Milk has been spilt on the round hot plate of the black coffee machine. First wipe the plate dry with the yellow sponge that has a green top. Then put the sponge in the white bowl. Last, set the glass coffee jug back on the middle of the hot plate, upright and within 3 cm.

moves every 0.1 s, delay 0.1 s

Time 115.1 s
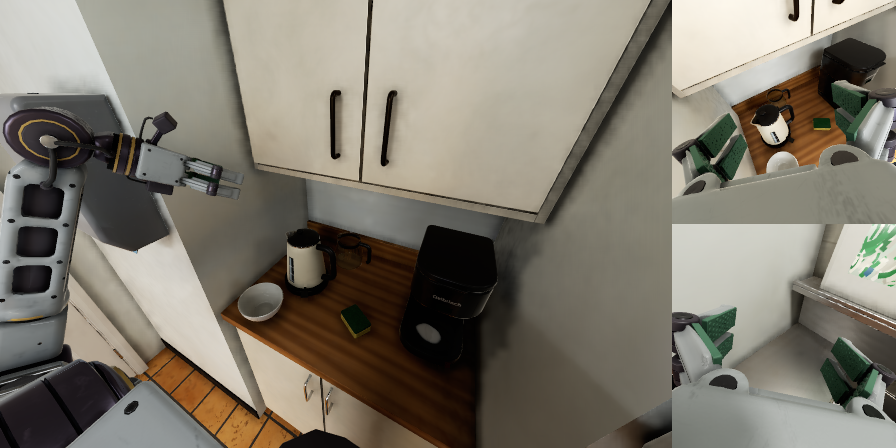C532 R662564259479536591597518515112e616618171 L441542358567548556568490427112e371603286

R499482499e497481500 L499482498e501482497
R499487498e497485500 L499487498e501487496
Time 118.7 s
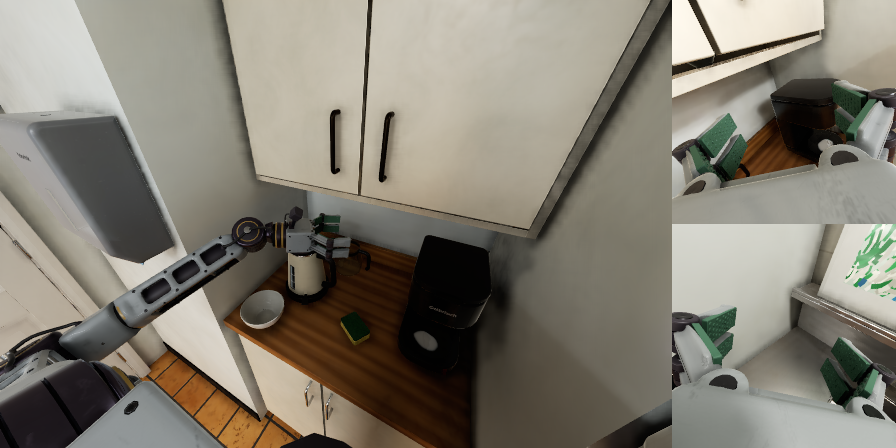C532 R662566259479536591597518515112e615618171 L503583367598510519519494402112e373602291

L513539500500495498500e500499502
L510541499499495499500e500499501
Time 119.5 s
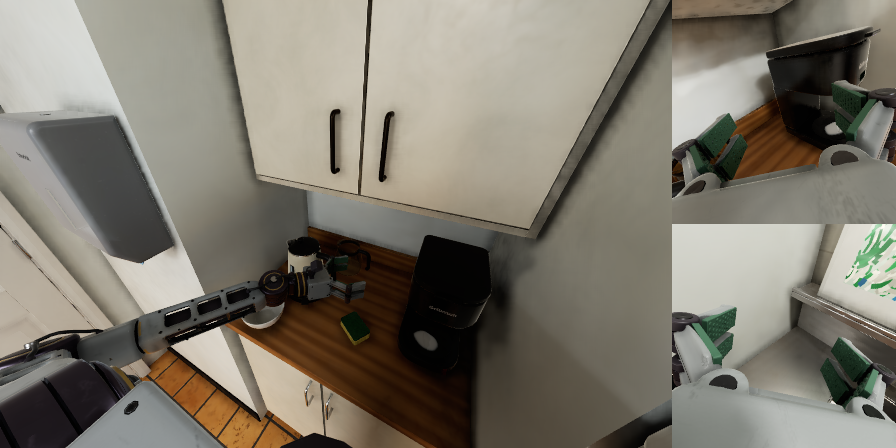C532 R662566259479536591597518515112e615618171 L510619366594511534534493406112e373602291

L496538493499494505500
L495537492499495506500
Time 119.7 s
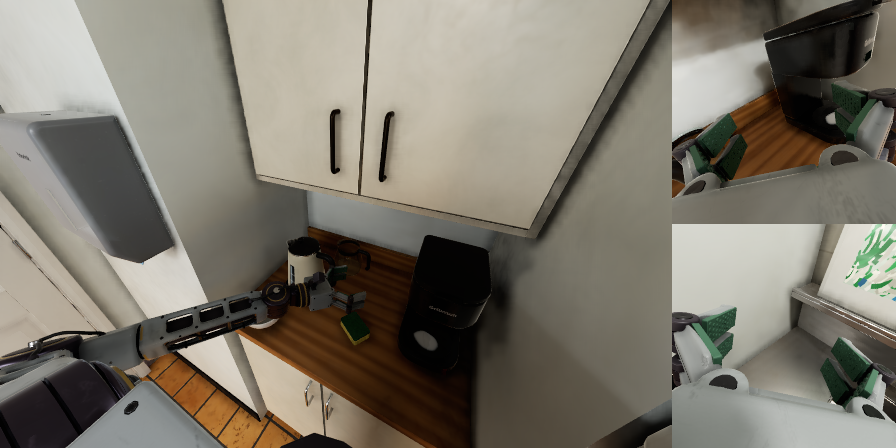C532 R662566259479536591597518515112e615618171 L510628365591515538539494408112e373602290

L494534492500496506500
L493531492500496506500
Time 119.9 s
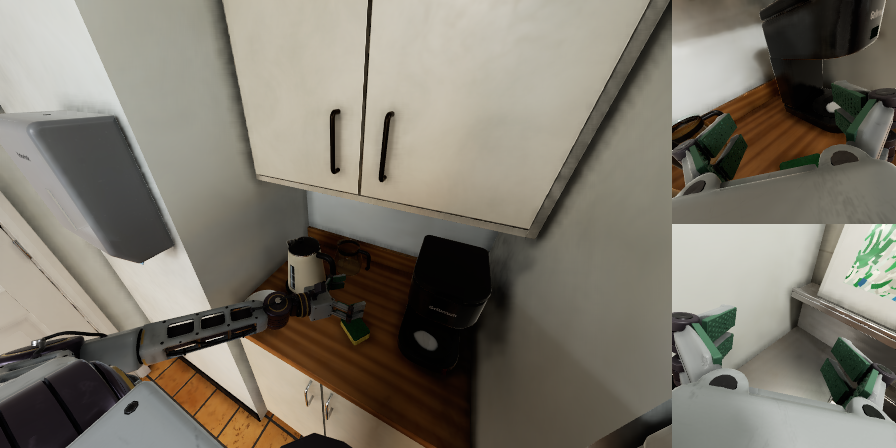C532 R662566259479536591597518515112e615618171 L509636363589519541542495409112e373602290

L493527492499497505500
L493524492499497505500e500497503
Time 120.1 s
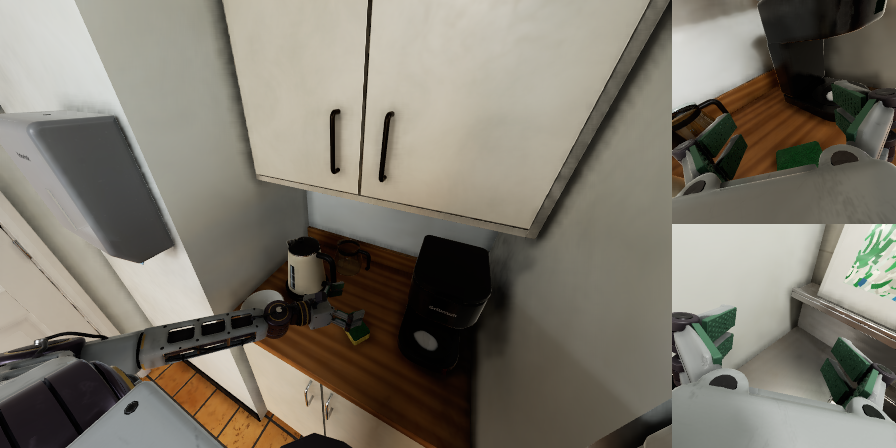C532 R662566259479536591597518515112e615618171 L508642362587523543545497411112e373602290

L494520493500497504500
L495516494500498504500
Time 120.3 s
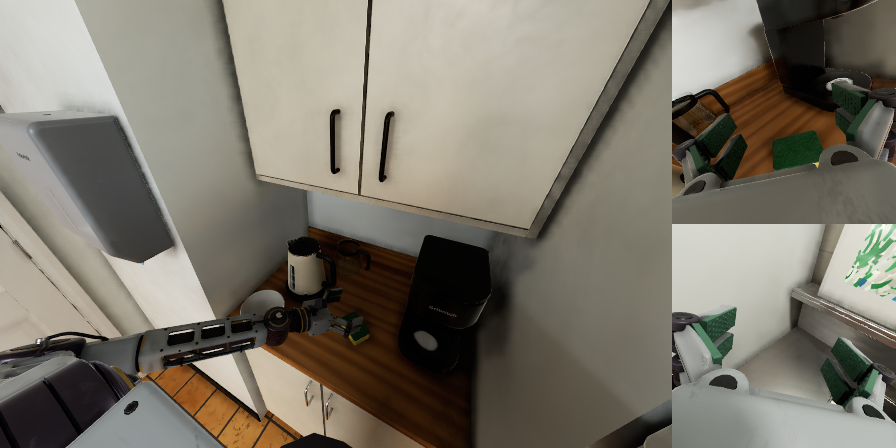C532 R662566259479536591597518515112e615618171 L507648361585526545547498412112e373601290

L496512495500499503500
L496508496500499502500
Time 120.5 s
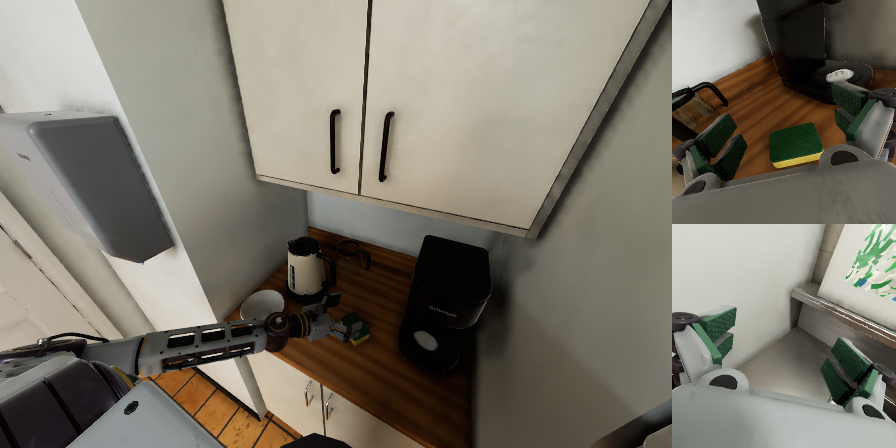C532 R662566259479536591597518515112e615618171 L506651360584528546548500412112e373601290

L497504497
hold
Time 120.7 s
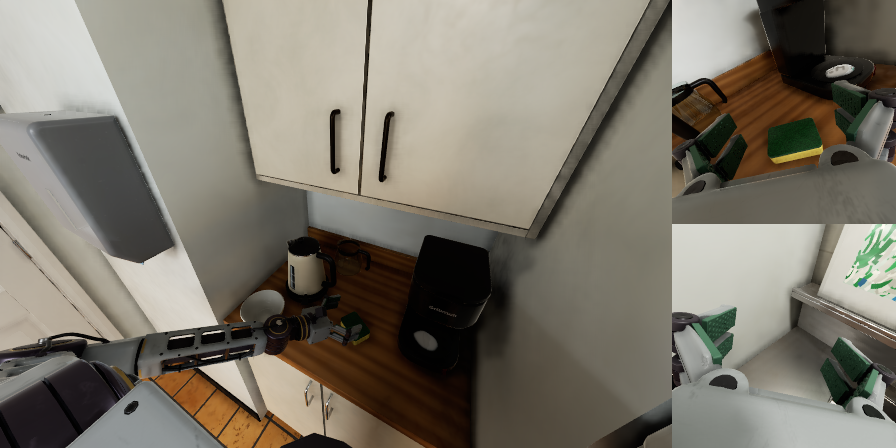C532 R662566259479536591597518515112e615618171 L506653359584529547549500413112e373601290

L499499499
hold
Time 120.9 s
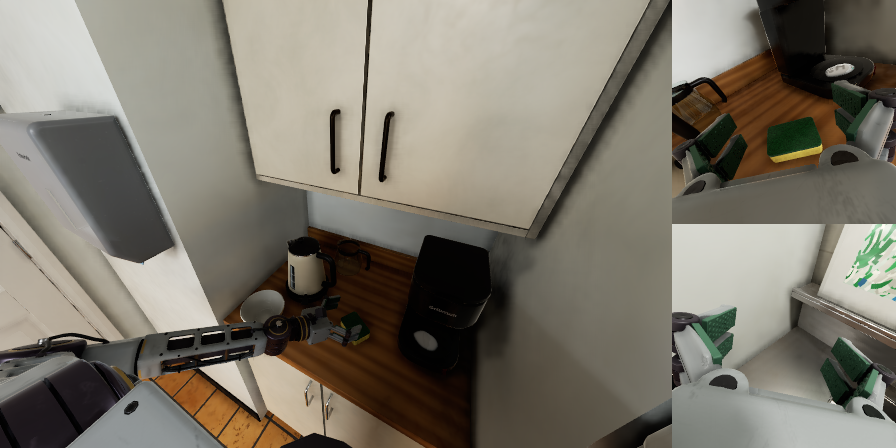C532 R662566259479536591597518515112e615618171 L506653359584529547549500413112e373601290

hold
hold
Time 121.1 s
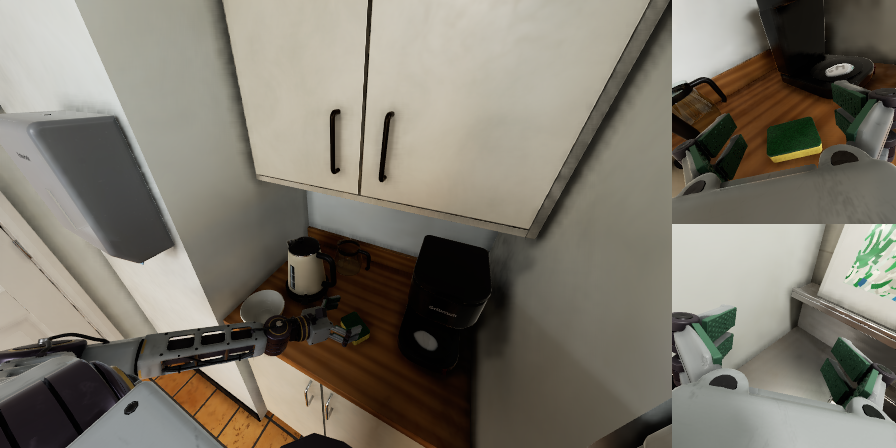C532 R662566259479536591597518515112e615618171 L506653359584529547549500413112e373601290

hold
L498498499
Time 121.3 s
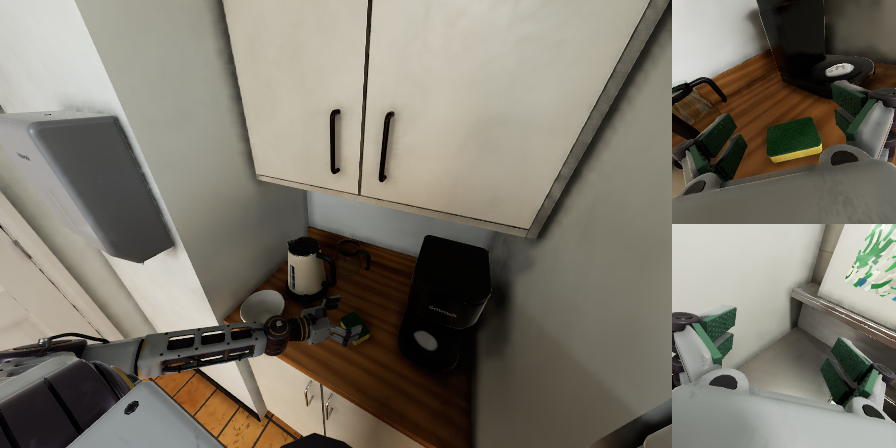C532 R662566259479536591597518515112e615618171 L506653359584529547549500413112e373601290

L497497499
hold
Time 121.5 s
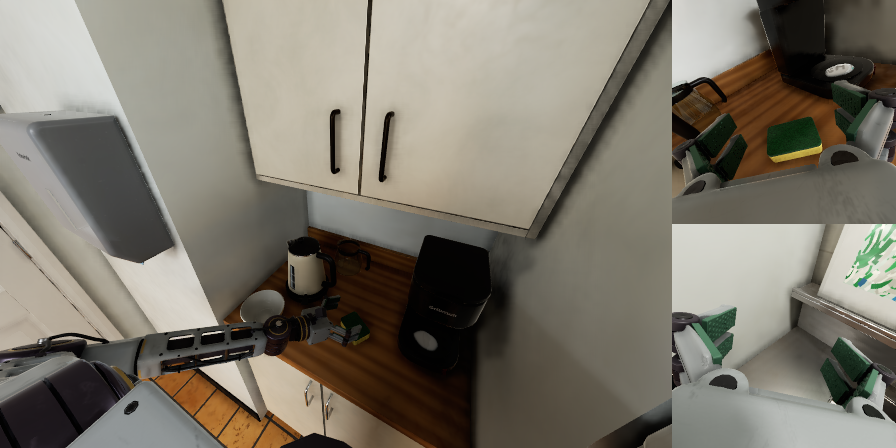C532 R662566259479536591597518515112e615618171 L506653359584529547549500413112e373601290

hold
hold
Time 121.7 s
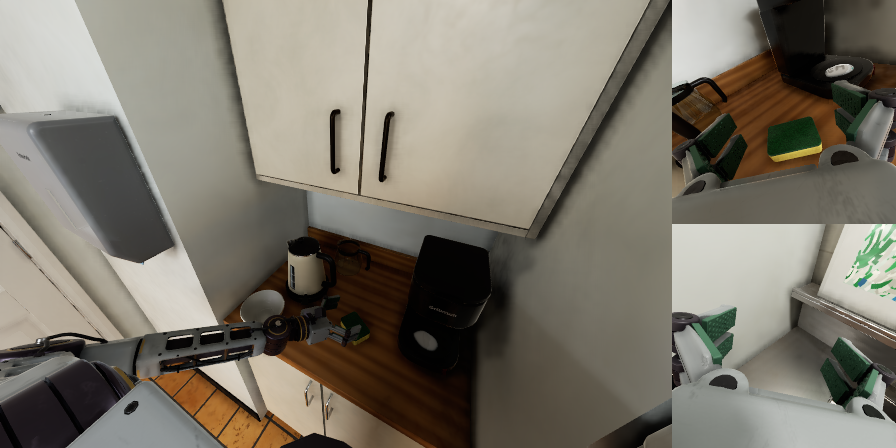C532 R662566259479536591597518515112e615618171 L505653359584529547549500413112e372601290

L501503501
L503508503
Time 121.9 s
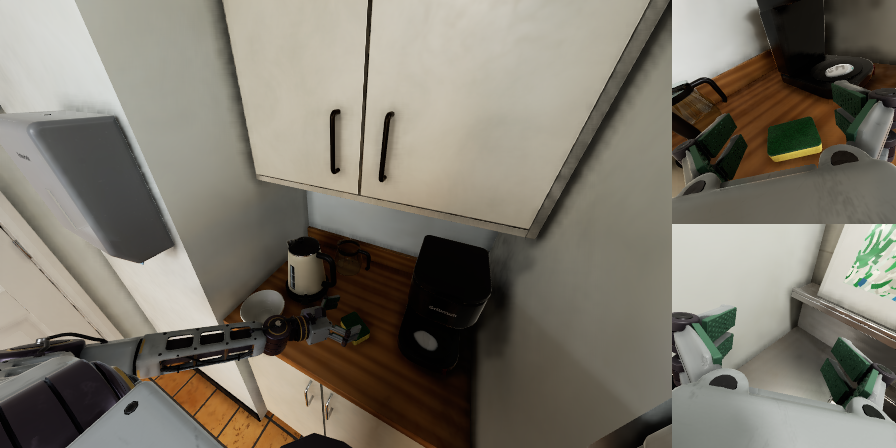C532 R662566259479536591597518515112e615618171 L505653359584529547549500413112e372601290

L506514506
L508519508
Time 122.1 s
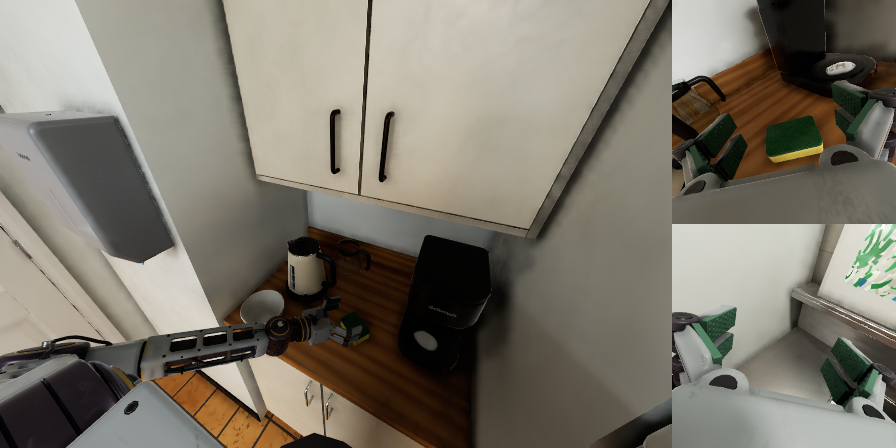C532 R662566259479536591597518515112e615618171 L507655360584529547549500413112e374603290

L508522506
L505521504
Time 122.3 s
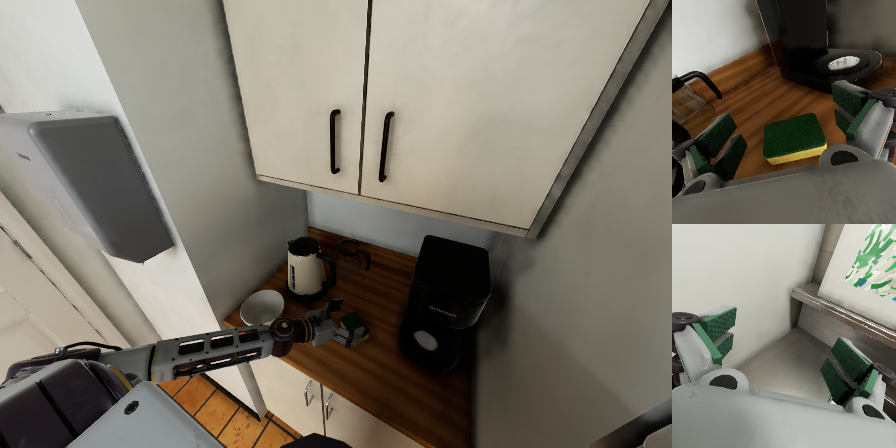C532 R662566259479536591597518515112e615618171 L509660362584529547549500413112e377607290

L503519502
L501517501
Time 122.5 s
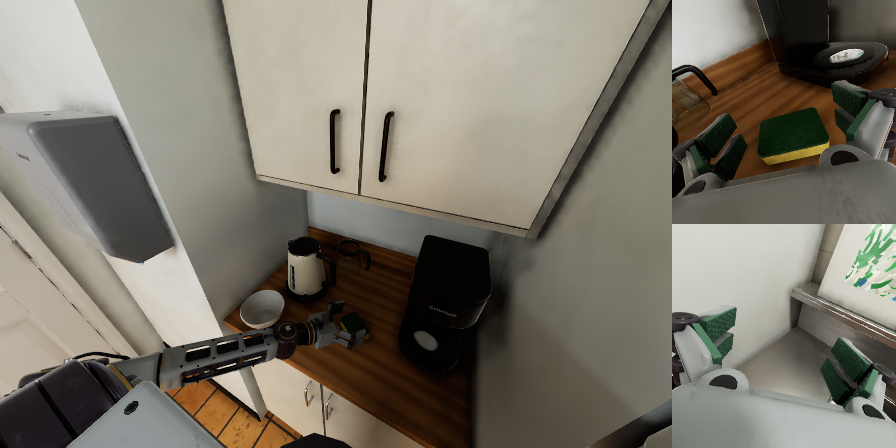C532 R662566259479536591597518515112e615618171 L510665363584529547549500413112e380613287

L500513500
L500508499
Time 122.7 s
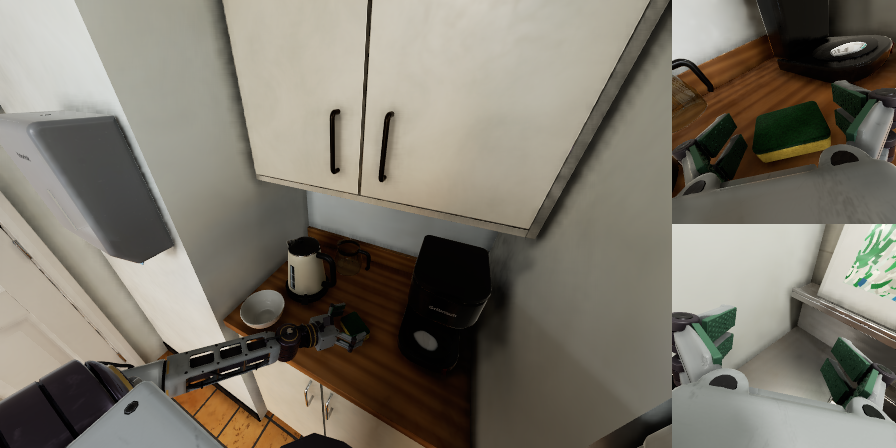C532 R662566259479536591597518515112e615618171 L510668363584529547549500413112e382616285

hold
hold
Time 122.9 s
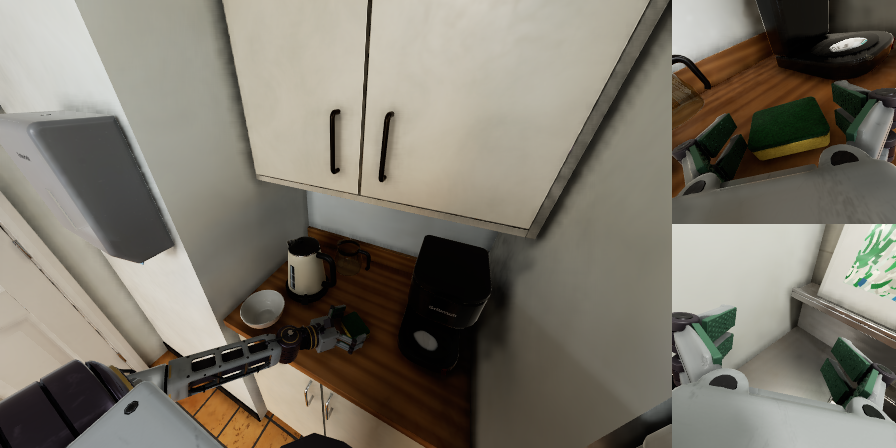C532 R662566259479536591597518515112e615618171 L511670363584529547549500413112e383618284

L498499500500500500460
L498499500500500500460
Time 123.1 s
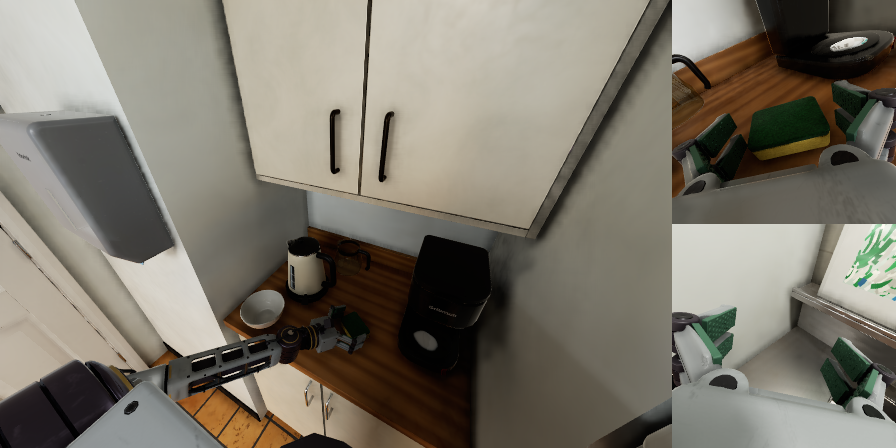C532 R662566259479536591597518515112e615618171 L511670363584529547549500413112e383619284

L499499499500500500460
L499498499500500500464
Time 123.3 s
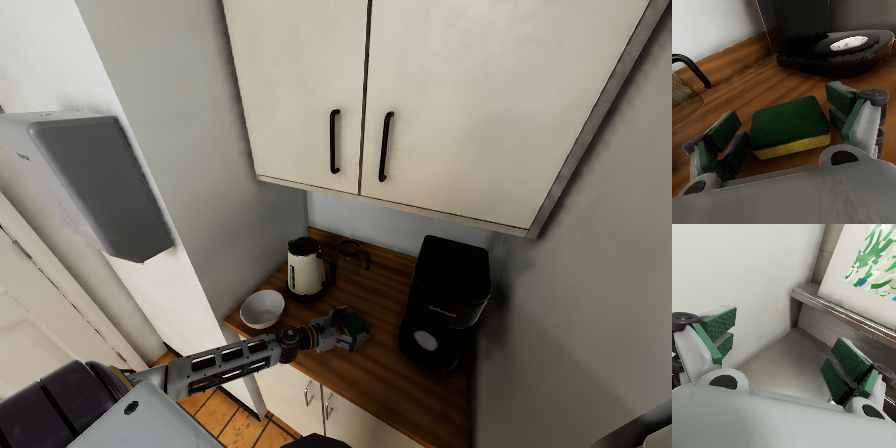C532 R662566259479536591597518515112e615618171 L510670363583529547549500413094e383618284

hold
hold
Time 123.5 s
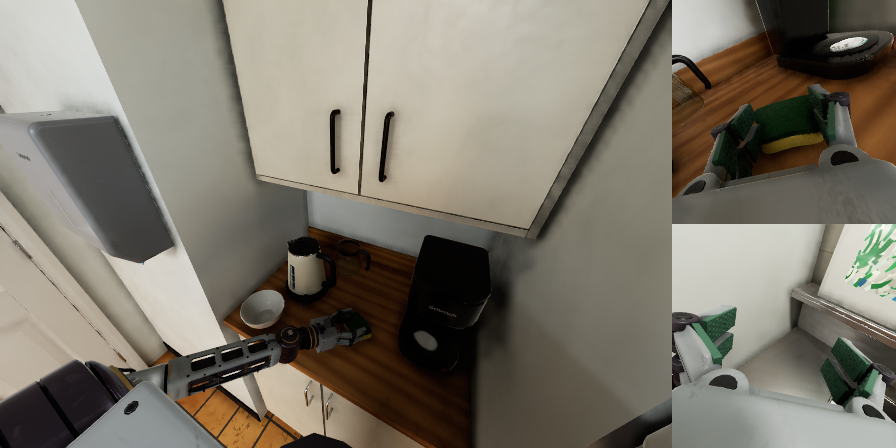C532 R662566259479536591597518515112e615618171 L510670363583529547549500413069e383618284

hold
hold
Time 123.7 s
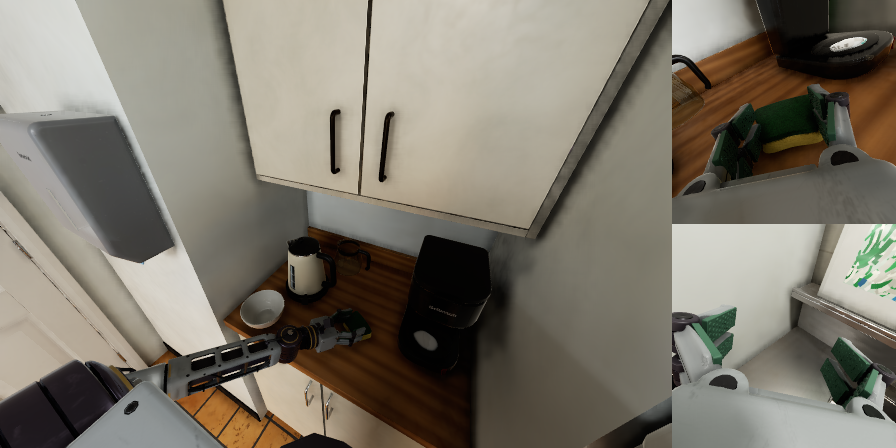C532 R662566259479536591597518515112e615618171 L510670363583529547549500413068e383618284

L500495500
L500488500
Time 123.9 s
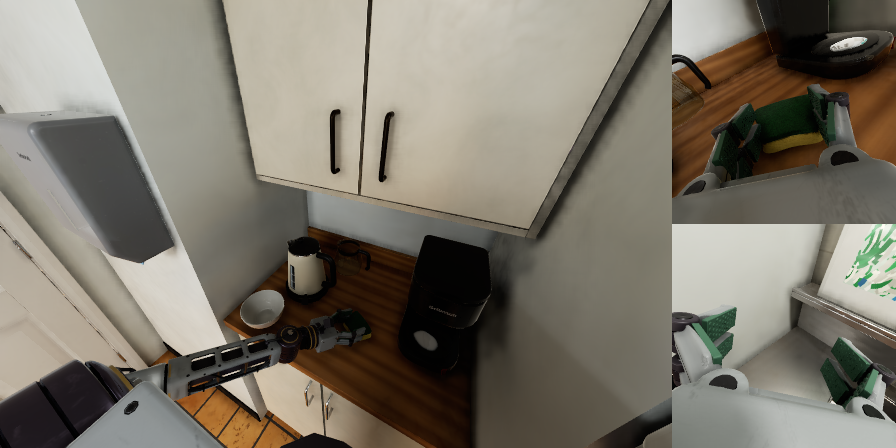C532 R662566259479536591597518515112e615618171 L510670363583529547549500413068e383618284

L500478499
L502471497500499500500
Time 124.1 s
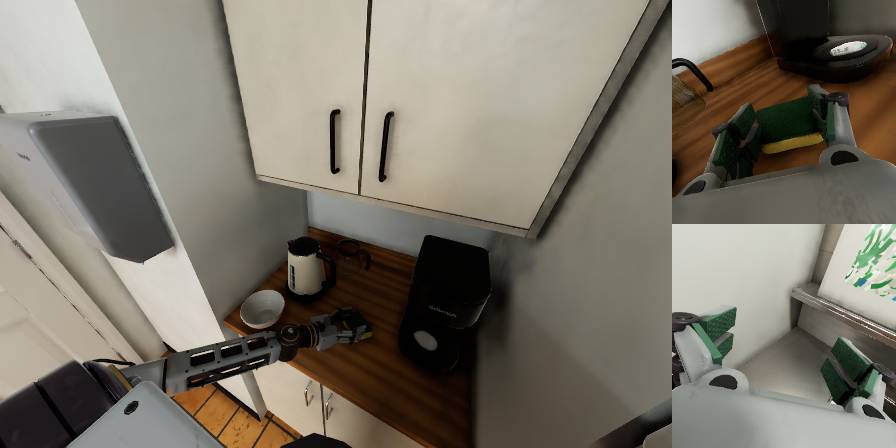C532 R662566259479536591597518515112e615618171 L511667363583529547549500413068e382616286

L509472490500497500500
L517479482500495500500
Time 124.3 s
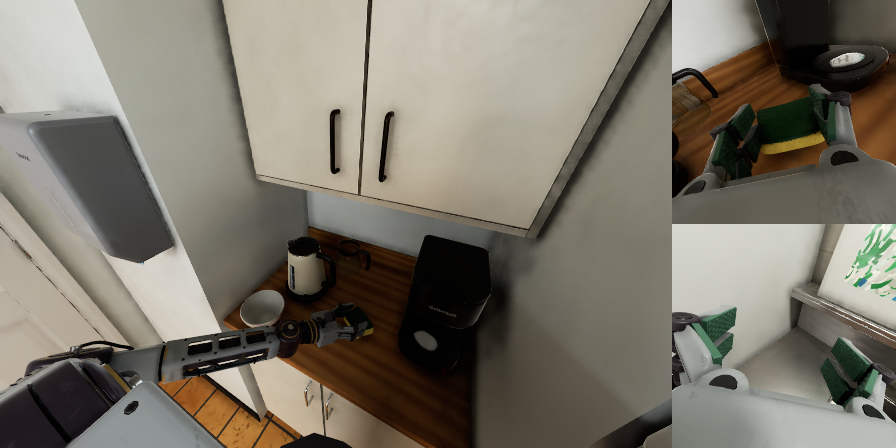C532 R662566259479536591597518515112e615618171 L512660362583529548550500414072e380610291

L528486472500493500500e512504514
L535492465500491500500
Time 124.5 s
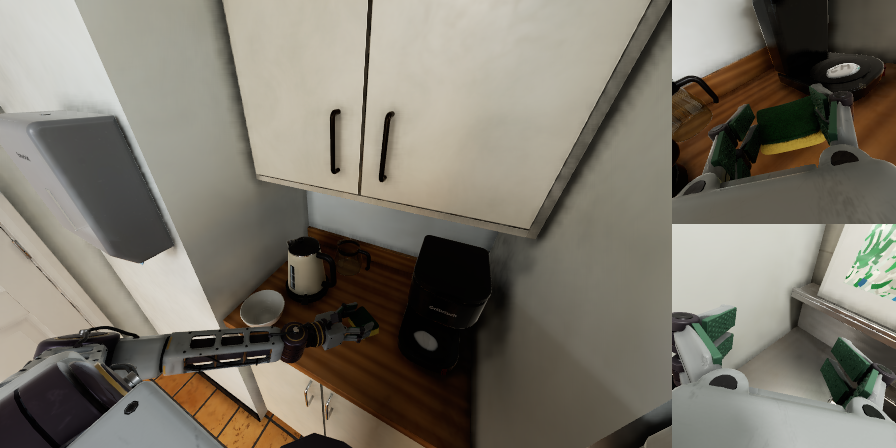C532 R662566259479536591597518515112e615618171 L516657358581529552554500416073e380606297

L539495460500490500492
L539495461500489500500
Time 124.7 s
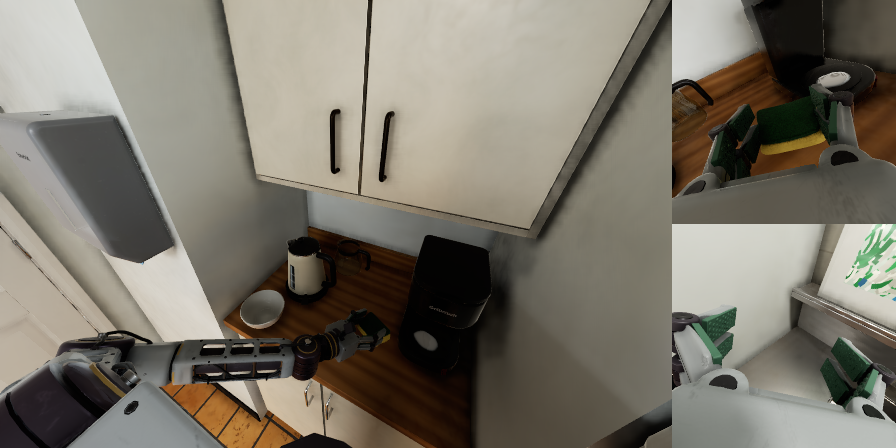C532 R662566259479536591597518515112e615618171 L524656350577529557560500420073e384610298

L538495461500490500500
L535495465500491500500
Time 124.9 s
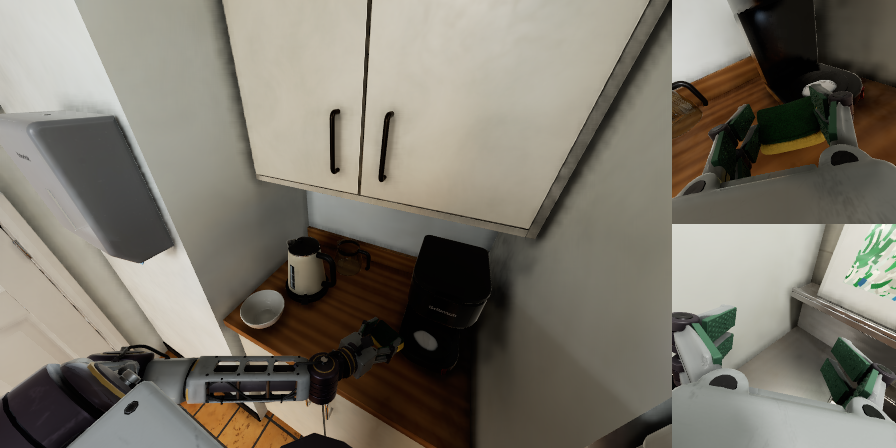C532 R662566259479536591597518515112e615618171 L533655342572530563566500425072e391618296

L526496474500493499504
L515497483500495499500
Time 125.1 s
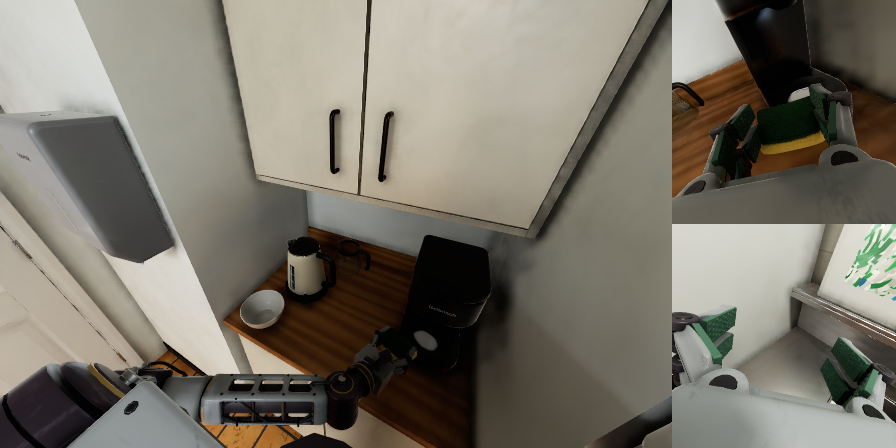C532 R662566259479536591597518515112e615618171 L540654335567530568571500429067e399627292

L506498492
hold
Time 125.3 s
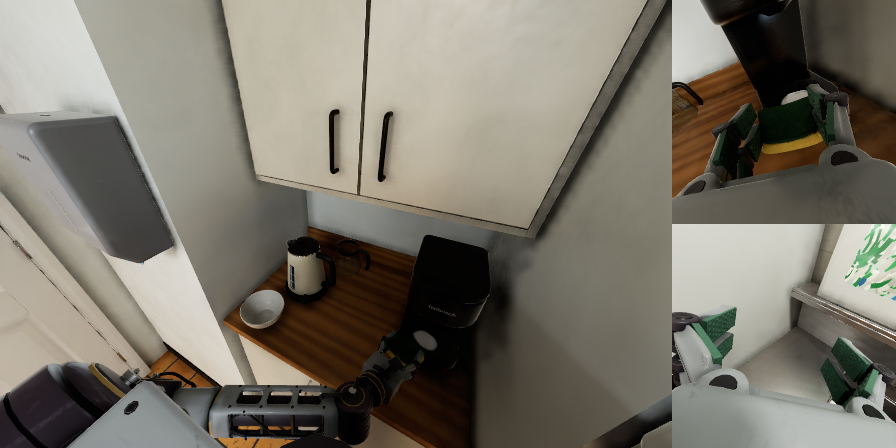C532 R662566259479536591597518515112e614618171 L543654332565529570573500432067e404631290

hold
hold
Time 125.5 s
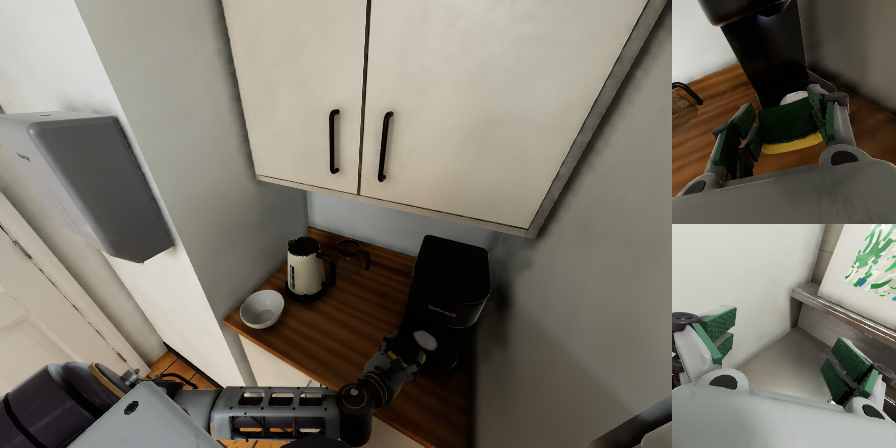C532 R662566259479536591597518515112e614618171 L543654332565529570573500432067e405632289

L499499499500500500500
L499499499
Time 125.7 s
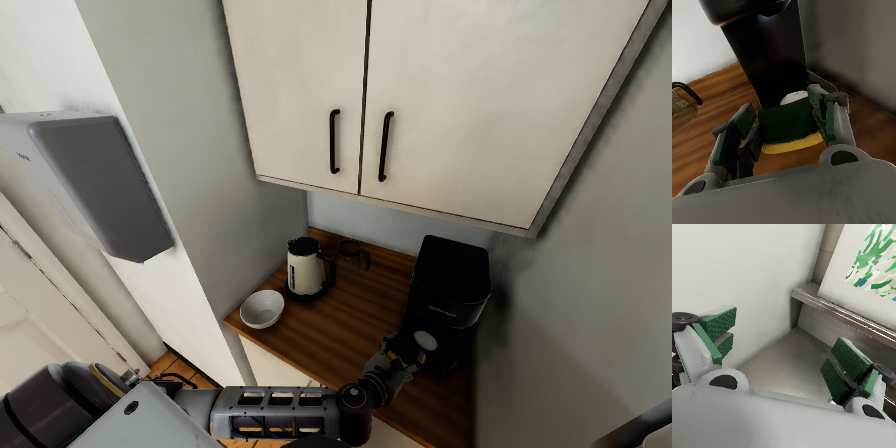C532 R662566259479536591597518515112e615618171 L543654332565529570573500432067e405631289

hold
hold
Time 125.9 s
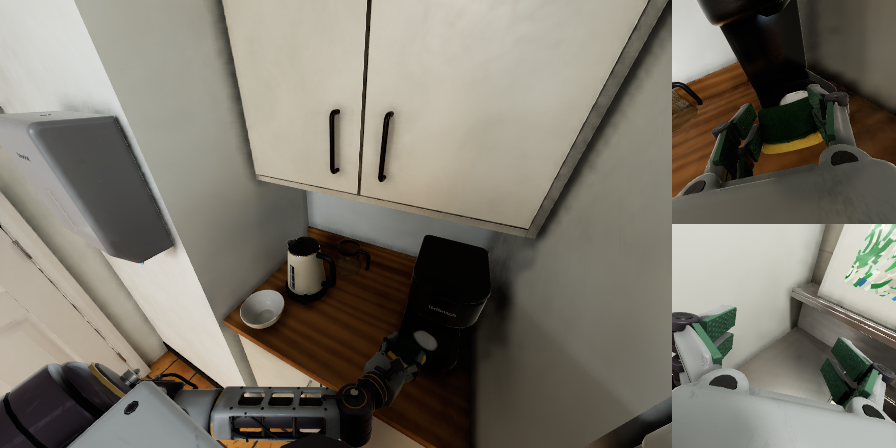C532 R662566259479536591597518515112e614618171 L543654332565529570573500432067e405632289

hold
L502499504
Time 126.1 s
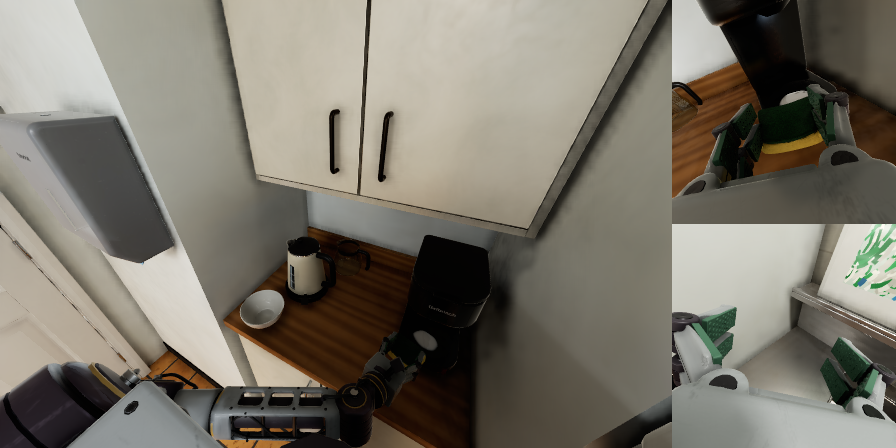C532 R662566259479536591597518515112e614618171 L543654332565529570573500432067e405632289

L507500508
L514500516
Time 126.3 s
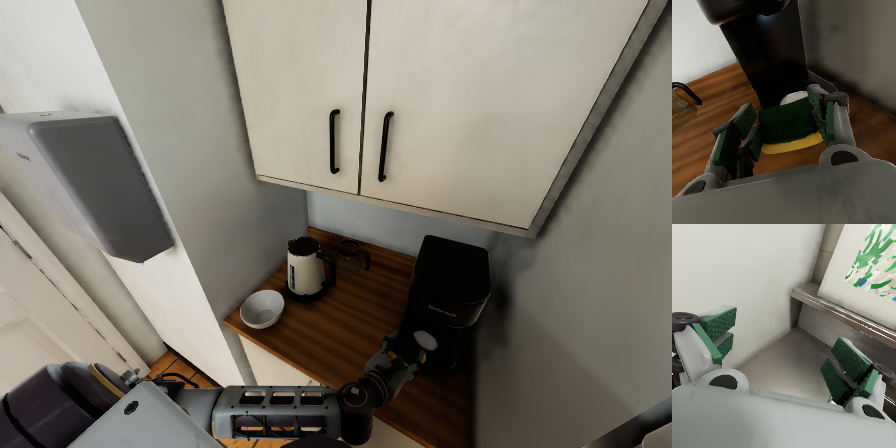C532 R662566259479536591597518515112e615618171 L544654333565529570573500432067e405632289

L519501522
L522501525
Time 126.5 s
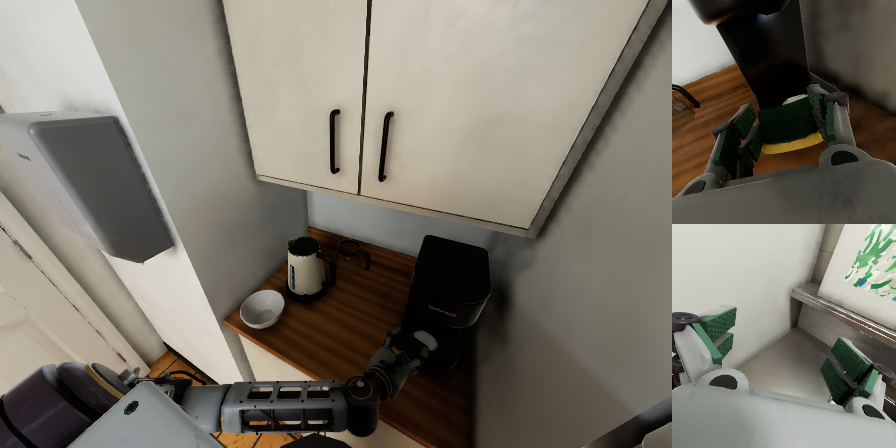C532 R662566259479536591597518515112e615618171 L548655337565529570573500432067e409633291

L523502526
L521503524
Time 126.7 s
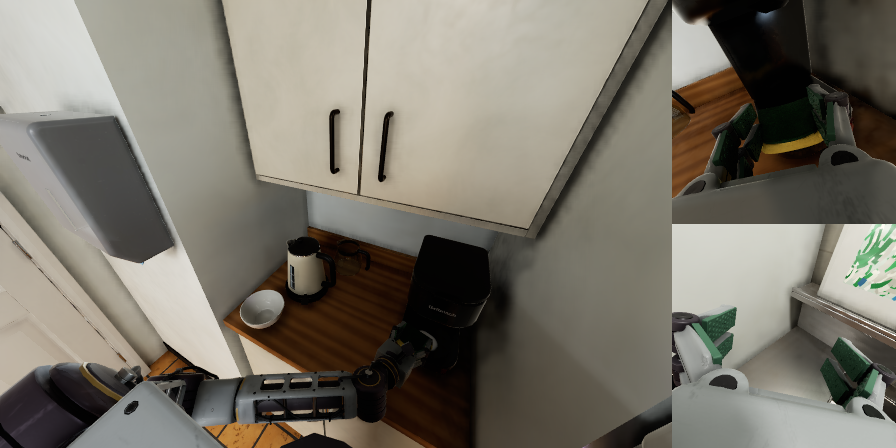C532 R662566259479536591597518515112e614618171 L553656343565529570573500432067e414633293

L518504520
L511507512
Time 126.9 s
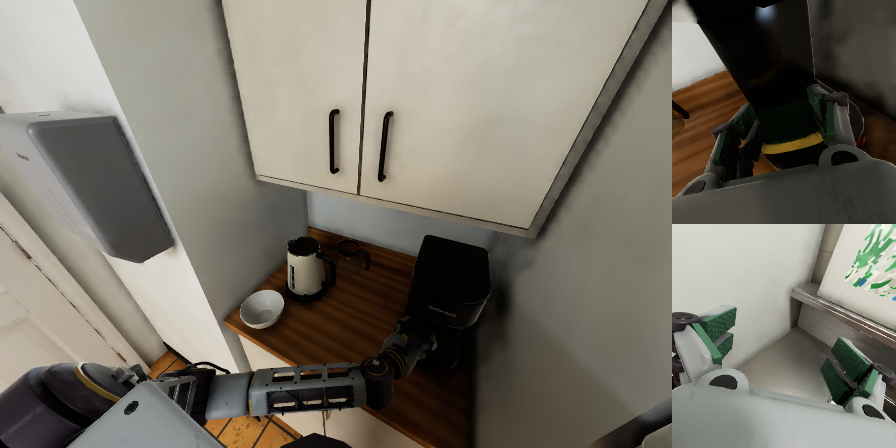C532 R662566259479536591597518515112e614618171 L557657348565529570573500432067e419634295

L504510505
L499510500
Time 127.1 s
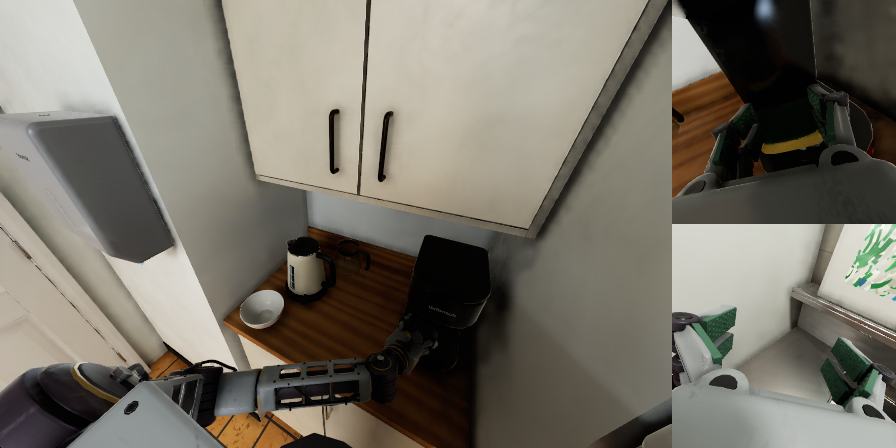C532 R661566259479536591597518515112e614618171 L560658350565529570573500432068e422634296

L499507499
L503504500
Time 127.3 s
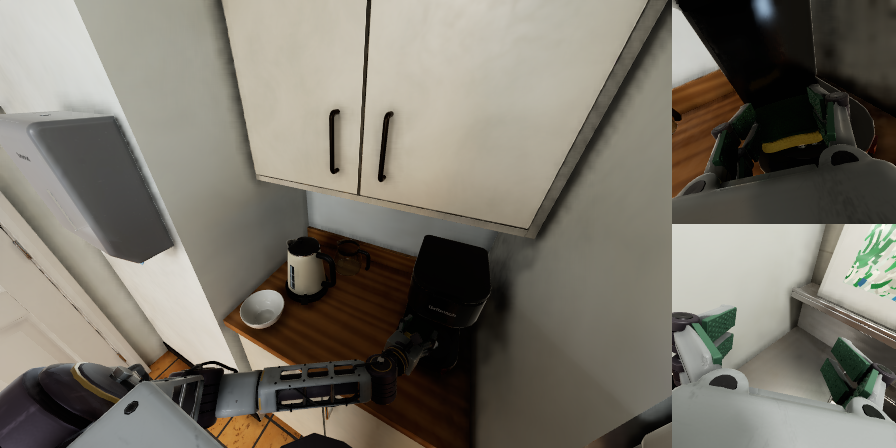C532 R662566259479536591597518515112e614618171 L560660351565529570573500432068e423635296

L509502500
L514501495
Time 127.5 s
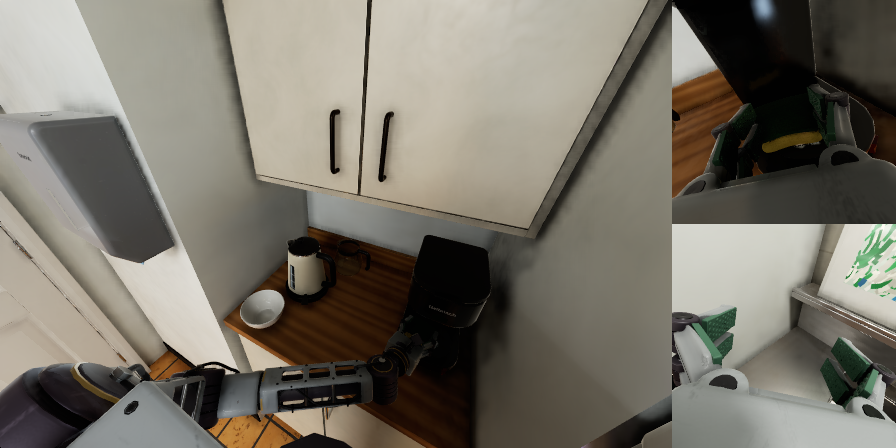C532 R662566259479536591597518515112e615618171 L561661351565529570573500432068e424635296

L516501490
L514500486
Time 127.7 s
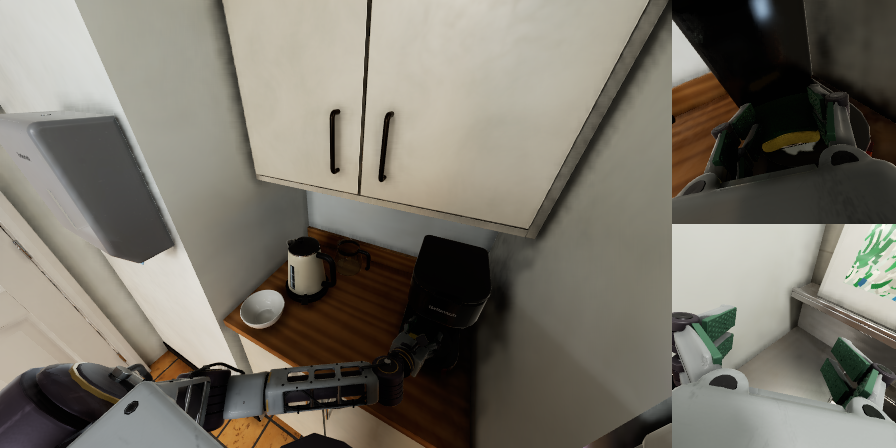C532 R662566259479536591597518515112e615618171 L564661350565529570573500432068e427636296

L511500483
L506500483
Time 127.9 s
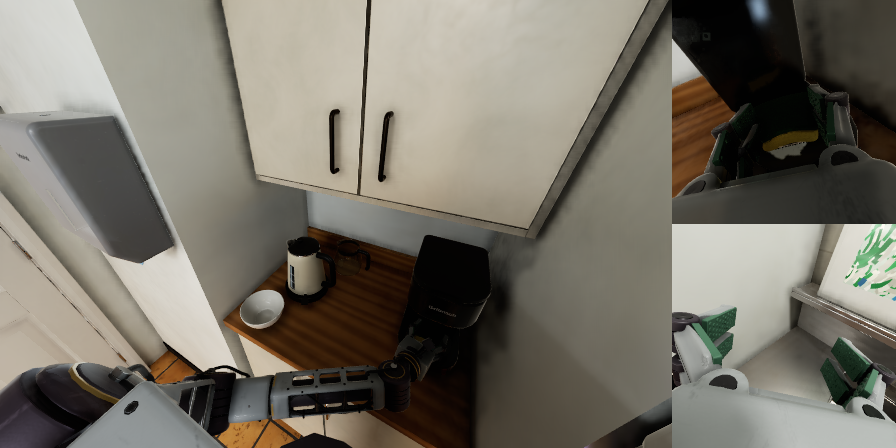C532 R662566259479536591597518515112e614618171 L567661347565529570573500432068e429637295

L501500485
L494500490
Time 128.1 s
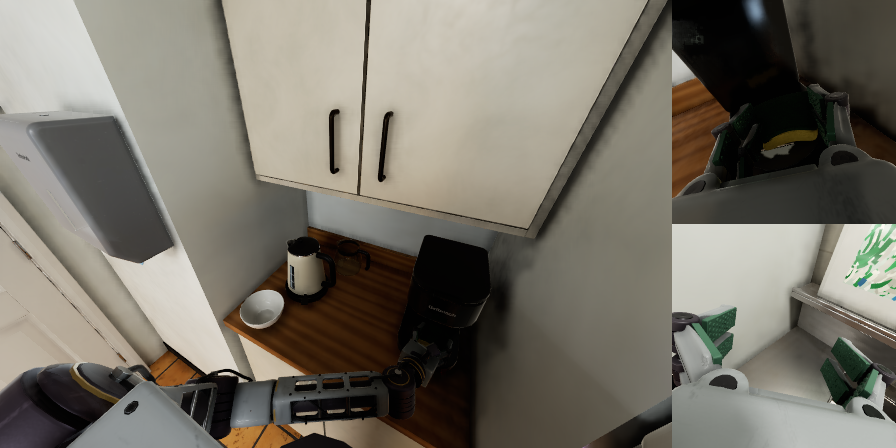C532 R662566259479536591597518515112e614618171 L568661344565529570573500432068e431638294

L489500495
L484500503
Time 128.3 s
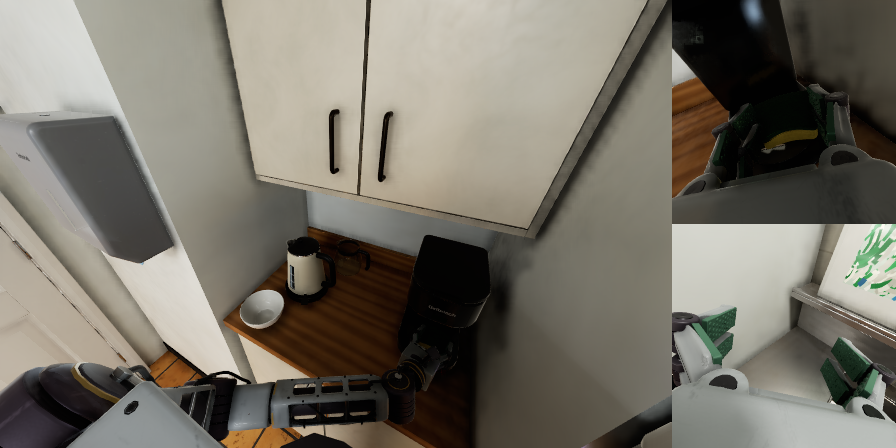C532 R661566259479536591597518515112e614618171 L567661342565529570573500432067e430638293

L482500509
L482500513
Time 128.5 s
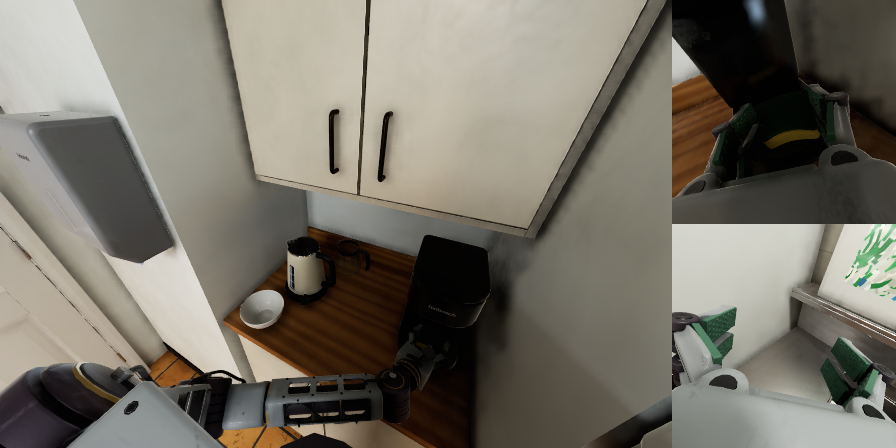C532 R661566259479536591597518515112e614618171 L564661343565529570573500432068e427637293

L485501515
L490500515
